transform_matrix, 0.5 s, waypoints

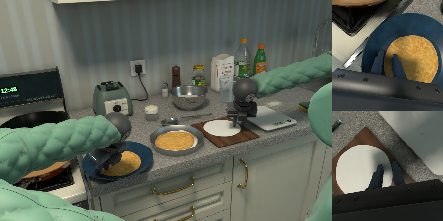R 601 -384 24, 31 -35 -88, -74 -67 0, 23. L 736 191 21, 49 5 -87, 17 -98 4, 22. Base. Camera -18 564 561, 69 -61 -39, -67 -74 -4
right matrix: 0.591 -0.745 0.310 0.601 -0.659 -0.667 -0.348 -0.384 0.466 0.001 -0.885 0.024; gripper: 0.023
left matrix: 0.856 0.174 0.486 0.736 0.173 -0.984 0.048 0.191 0.487 0.043 -0.873 0.021; gripper: 0.022
base: 0.000 0.000 0.000

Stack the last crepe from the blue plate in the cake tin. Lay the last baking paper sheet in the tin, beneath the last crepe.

right matrix: 0.590 -0.745 0.311 0.601 -0.659 -0.667 -0.347 -0.384 0.466 0.000 -0.885 0.023
left matrix: 0.856 0.174 0.486 0.738 0.174 -0.984 0.047 0.187 0.486 0.044 -0.873 0.018
